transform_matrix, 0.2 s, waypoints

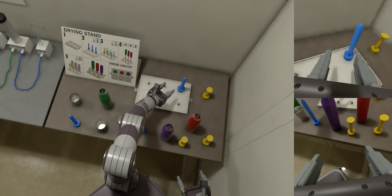R 296 10 988, 32 68 -67, 90 -43 0, 94. L 518 418 932, 89 13 -44, 14 -99 -1, 50. Base. Camera 65 68 2193, 24 28 -93, 78 -62 2
right matrix: 0.285 0.905 0.316 0.296 0.603 -0.426 0.675 0.010 0.745 -0.002 -0.667 0.988; gripper: 0.094
left matrix: 0.439 0.142 0.887 0.518 0.057 -0.990 0.130 0.418 0.897 -0.007 -0.443 0.932; gripper: 0.050
base: 0.000 0.000 0.000

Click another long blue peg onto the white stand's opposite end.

right matrix: 0.286 0.905 0.316 0.296 0.603 -0.426 0.675 0.011 0.745 -0.002 -0.667 0.988
left matrix: 0.452 0.272 0.850 0.469 0.123 -0.962 0.243 0.436 0.884 -0.005 -0.468 0.954; gripper: 0.051
